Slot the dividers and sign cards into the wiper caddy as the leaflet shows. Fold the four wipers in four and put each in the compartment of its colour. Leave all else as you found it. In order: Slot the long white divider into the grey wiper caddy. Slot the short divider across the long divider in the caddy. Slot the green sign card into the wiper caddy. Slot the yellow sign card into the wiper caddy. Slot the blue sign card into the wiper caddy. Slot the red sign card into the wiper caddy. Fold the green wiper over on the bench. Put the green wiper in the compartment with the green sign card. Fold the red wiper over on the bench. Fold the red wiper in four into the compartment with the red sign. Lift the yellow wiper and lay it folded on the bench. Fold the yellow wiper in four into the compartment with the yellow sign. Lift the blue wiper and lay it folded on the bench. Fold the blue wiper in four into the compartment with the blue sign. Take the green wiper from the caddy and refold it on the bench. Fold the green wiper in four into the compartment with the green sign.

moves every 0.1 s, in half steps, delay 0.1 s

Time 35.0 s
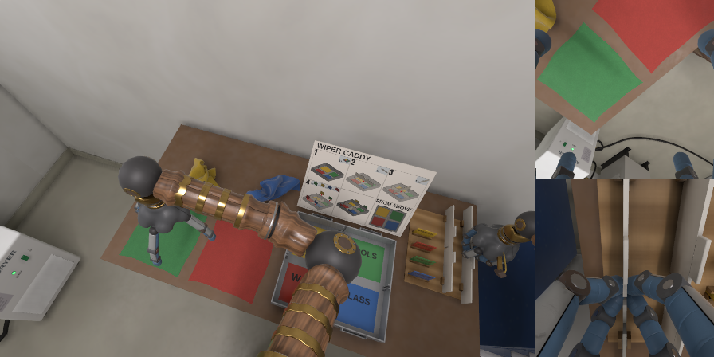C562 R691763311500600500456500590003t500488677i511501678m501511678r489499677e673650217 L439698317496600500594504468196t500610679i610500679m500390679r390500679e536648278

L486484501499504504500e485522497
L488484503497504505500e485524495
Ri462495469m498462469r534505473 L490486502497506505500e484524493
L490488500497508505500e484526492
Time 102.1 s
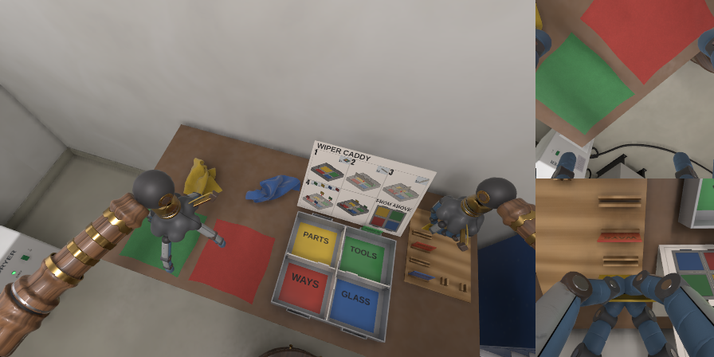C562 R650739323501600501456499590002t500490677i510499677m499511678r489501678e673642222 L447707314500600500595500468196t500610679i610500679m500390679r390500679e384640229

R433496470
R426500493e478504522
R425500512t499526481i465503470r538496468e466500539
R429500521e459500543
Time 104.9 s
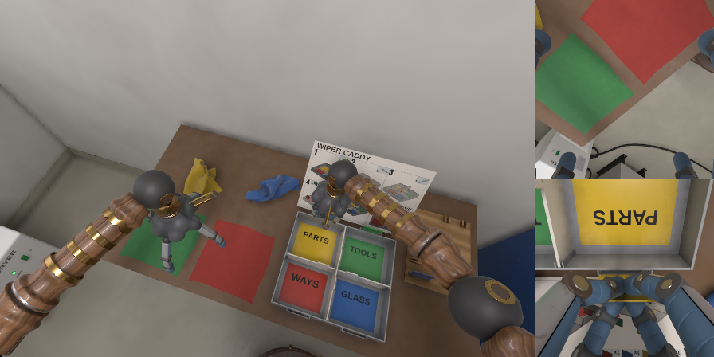C562 R558749345500600500456500590002t500490677i510499677m499511677r489501678e603645255 L447707314500600500595500468196t500610679i610500679m500390679r390500679e384639229

Rt498526481i465506471
Rt498526481
R501498496t498526481
R501500496t498526481
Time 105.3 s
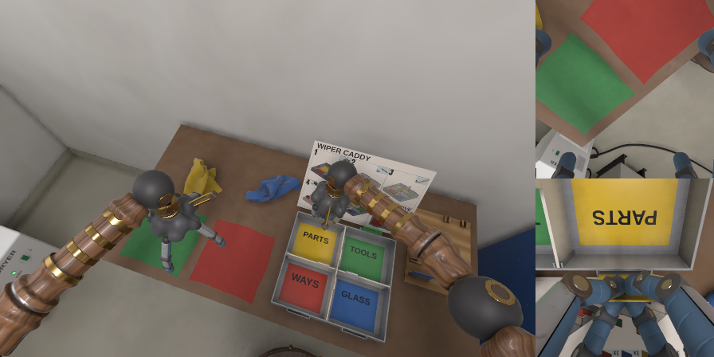C562 R558749345501600500456500590002t500490677i510500677m499511678r489501678e603645255 L447707314500600500595500468196t500610679i610500679m500390679r390500679e384639229

R501502496500500498500t498526481
R501504496497500497500t498526481
R499502496t498526481
R499500496500502498500t498526481
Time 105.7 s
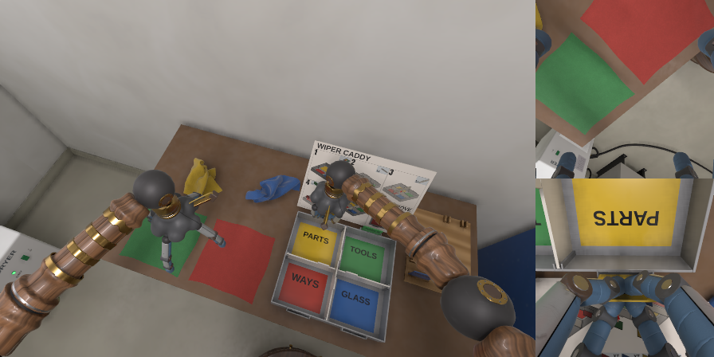C562 R558751345502600499456502590002t500490677i510500677m499511678r489501678e599645256 L447707314500600500595500468196t500610679i610500679m500390679r390500679e384639229

Rt498526481
R503500495t498526481r539493467
R503502495t497526481
R501504496t497526481
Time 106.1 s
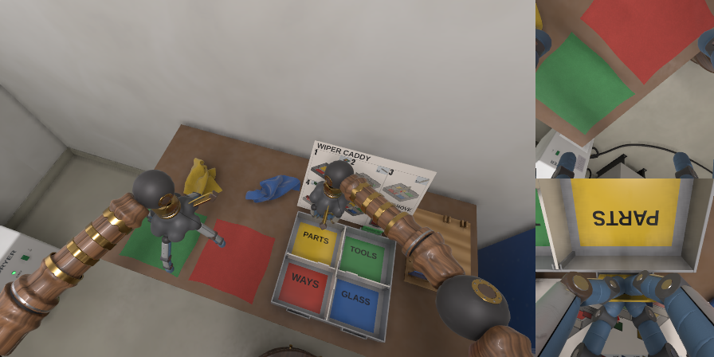C562 R558751345503600499456502590002t500490677i510499677m499511677r489501678e597645256 L447707314500600500595500468196t500610679i610500679m500390679r390500679e384639229

R501506496t497526481
R501506494t497526481
R501506494t497526481
R503506495t497526481
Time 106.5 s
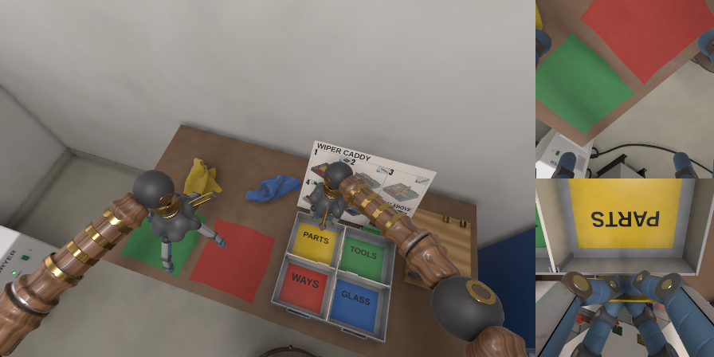C562 R558753345503600499456502590002t500490677i510499677m499511677r489501678e595646255 L447707314500600500595500468196t500610679i610500679m500390679r390500679e384639229

R503506495t497526481
R501506496t497526481i466507471
R501504494t497526481
R503504493t497526481i466507472
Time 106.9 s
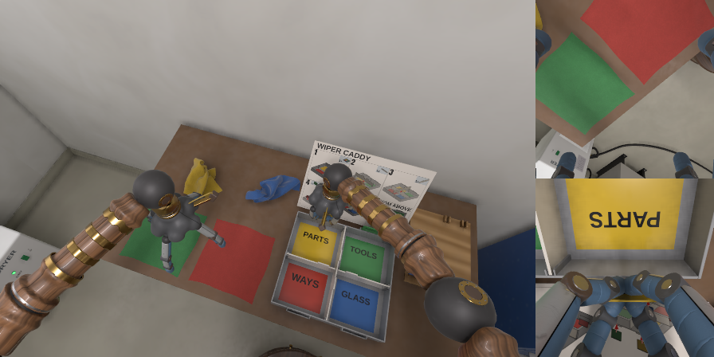C562 R558756345503600499456502590002t500490677i510500677m499511677r489501678e592646255 L447707314500600500595500468196t500610679i610500679m500390679r390500679e384639229

Rt497526481m503462469
R503500493t497526481
Rt497526481r539492467
Rt497526481
Rt497526481
Rt497526481
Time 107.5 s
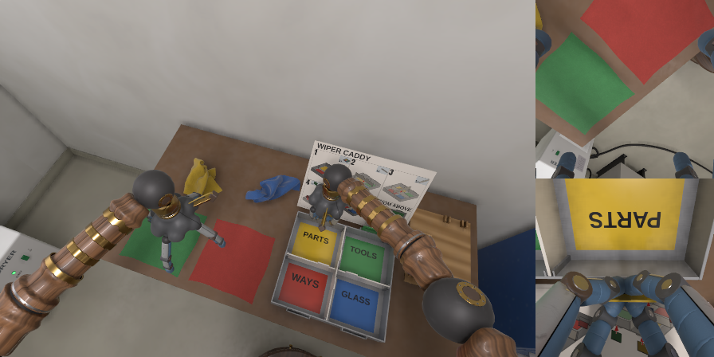C562 R558756345503600499456502590002t500489678i511499678m499511678r489501678e591646255 L447707314500600500595500468196t500610679i610500679m500390679r390500679e384640229

Rt498520486i473503480m502470478r531494476
Rt499507496i490502494m501489494r511497493
R503498493t500499500i501500500m500501500r499500500
Rt500499500m500501500r499500500
Rt500499499i501501499m500501499r499500499
Rt500498499i502501499m501501499r499500499
Rt500495500i506501500m501505500r495499500
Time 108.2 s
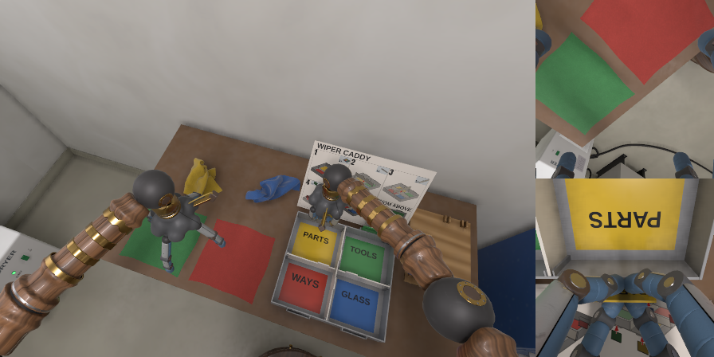C562 R558756345503600499456502590008t500486677i513499677m498514678r486501678e592646255 L447707314500600500595500468196t500610679i610500679m500390679r390500679e384640229

Rt500489501i511501501m501511500r490499500
Rt500490501i511501501m501511501r490499500
Rt500495501i506500501m501506501r494499501
Rr498500501
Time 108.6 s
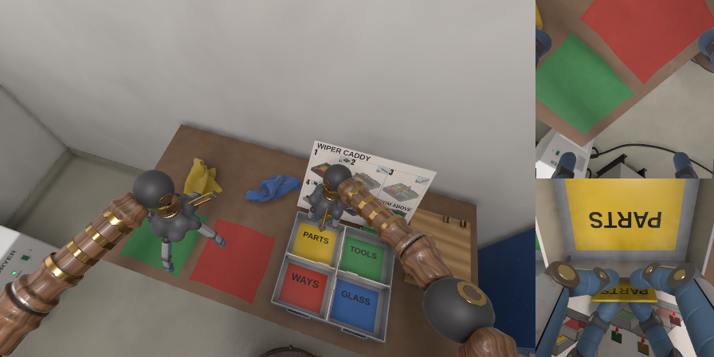C562 R558756345503600499456502590029t500476678i524500678m500524678r476500678e592646255 L447707314500600500595500468196t500610679i610500679m500390679r390500679e384639229

hold
R502494491
hold
hold
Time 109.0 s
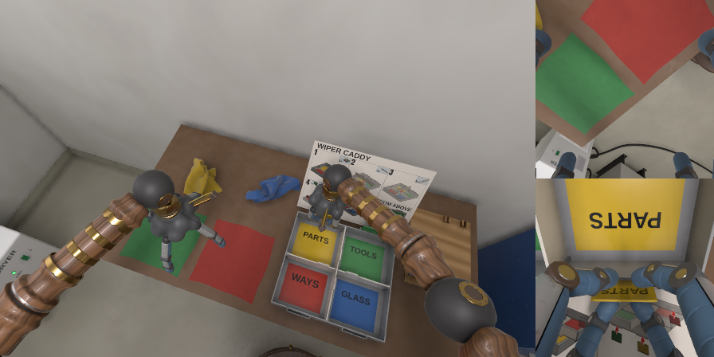C562 R558756345503600499456502590028t500476679i524500679m500524679r476500679e593646255 L447707314500600500595500468196t500610679i610500679m500390679r390500679e384639229

R503486493
R503474493
R504454493e527482510
R510440489e544474510
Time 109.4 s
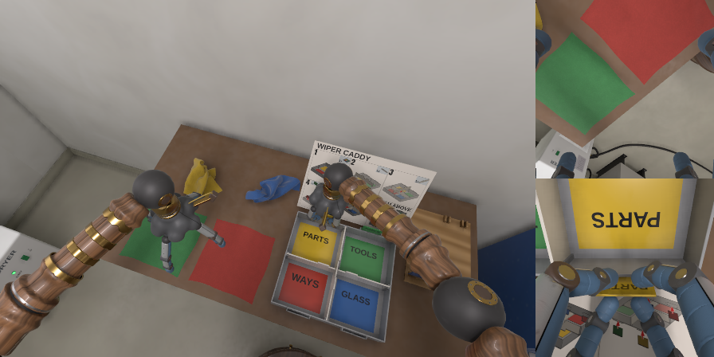C562 R558751345503600499456502590028t500476679i524500679m500524679r476500679e600645256 L447708314500600500595500468196t500610679i610500679m500390679r390500679e384640229

R531446476e570484502
R555464462e592498489
R571484453
R576498449
